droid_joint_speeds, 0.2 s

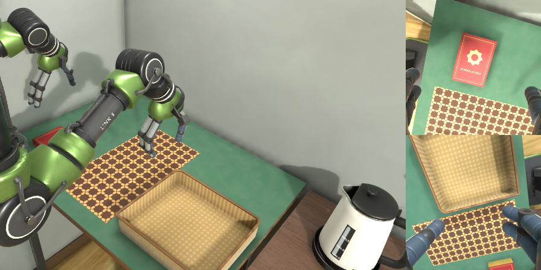R joints -8 -8 122 -12 -75 -163, 461 -188 247, 0 0 -100, -99 17 0, 72, tips 0 -45 146, 12 44 147, -12 44 147. L joints -6 -13 122 -18 -72 -166, 431 233 225, -3 14 -99, 98 18 0, 126, tips 0 75 145, 12 -74 147, -12 -74 147. Torso joints 823. Base. Camera -72 -659 806, 67 45 -59, 62 -78 10

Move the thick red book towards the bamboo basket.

[0.01, -0.01, -0.02, 0.00, 0.03, 0.00, 0.42, 0.000, 0.000, 0.000, 0.000, 0.000, 0.000, 0.000, 0.000, 0.000, -0.01, 0.00, -0.02, -0.01, 0.03, 0.02, 0.00, 0.000, 0.000, 0.000, 0.000, 0.000, 0.000, 0.000, 0.000, 0.000, -0.090, 0.000, 0.000, 0.00]
